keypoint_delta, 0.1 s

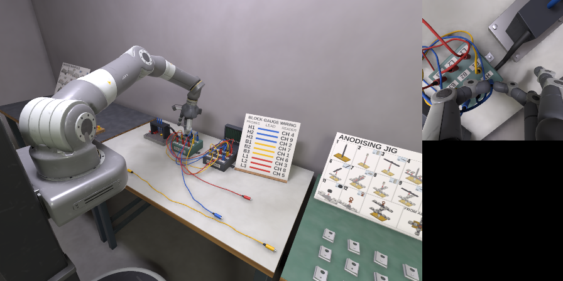R -123 583 1146, -19 98 1, -22 -5 98, 5, tips 0 -17 159, 30 95 176, 0 11 161, -30 95 176. Camera 667, 2 49 87, 100 -4 0

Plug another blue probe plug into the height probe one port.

R499513500499499503501500494t500520487i500500500m500470478r500500500
